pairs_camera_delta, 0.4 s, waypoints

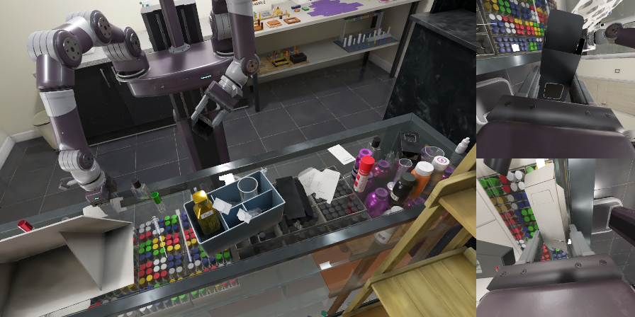R -407 157 861, 11 70 71, -26 -67 70, 51. L -110 -116 830, -60 78 17, -77 -52 -35, 55. Base. Camera 682, -11 -70 -70

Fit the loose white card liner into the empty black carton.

R: position x=+60 y=-81 z=-105 rotation rx=-21.6 ry=+7.4 rz=+7.3 grip=-2 | L: position x=+1 y=+0 z=+0 grip=-5 | base forward=+0 left=+0 turn_left=+0.0
